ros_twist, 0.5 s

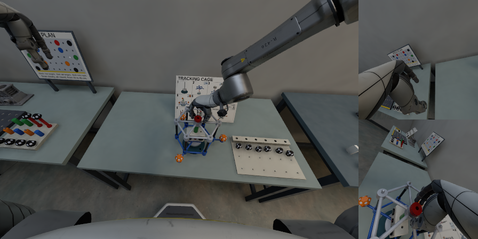R 524 -78 1031, 0 0 -100, 56 83 0, 43, tips 14 21 134, 26 80 135, 7 81 135, -11 44 71. L 503 417 1312, 0 0 -100, -87 -49 0, 35, tips 13 -16 134, 16 -87 136, 7 -47 80, -11 -43 71. Base. Camera 132 3 1486, 64 2 -77, 3 -100 0

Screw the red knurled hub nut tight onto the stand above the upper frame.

right_twist: {linear: {x: 0.000, y: 0.001, z: 0.000}, angular: {x: 0.00, y: 0.00, z: 0.00}}
right_gripper: {position: 0.016}
right_thumb: {thumb_x: 0.000, thumb_y: 0.013, thumb_z: -0.002}
right_index: {index_x: -0.001, index_y: -0.013, index_z: -0.001}
right_middle: {middle_x: 0.000, middle_y: -0.011, middle_z: 0.000}
right_ring: {ring_x: 0.000, ring_y: 0.000, ring_z: 0.000}
left_twist: {linear: {x: 0.000, y: 0.002, z: -0.001}, angular: {x: 0.00, y: 0.00, z: 0.00}}
left_gripper: {position: 0.035}
left_thumb: {thumb_x: 0.000, thumb_y: 0.000, thumb_z: 0.000}
left_index: {index_x: 0.000, index_y: 0.000, index_z: 0.000}
left_middle: {middle_x: 0.000, middle_y: 0.000, middle_z: 0.000}
left_ring: {ring_x: 0.000, ring_y: 0.000, ring_z: 0.000}
cmd_vel: {linear: {x: 0.000, y: 0.000}, angular: {z: 0.000}}
